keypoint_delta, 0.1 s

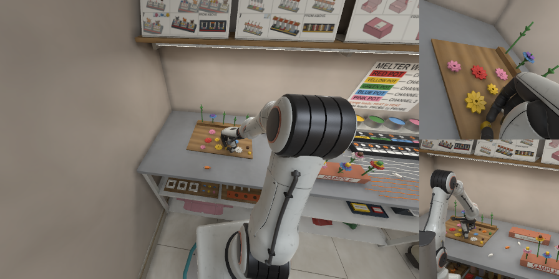R 113 675 597, 0 100 0, -48 0 88, 2, tips 25 48 155, 26 80 157, 9 62 96, -14 57 86, -30 57 77. Base. Camera 689, 0 71 71, 100 0 0

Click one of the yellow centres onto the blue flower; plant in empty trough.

R500489502497500504502500496t500509496i501492496m500500496r500501496l500501497 B500500500
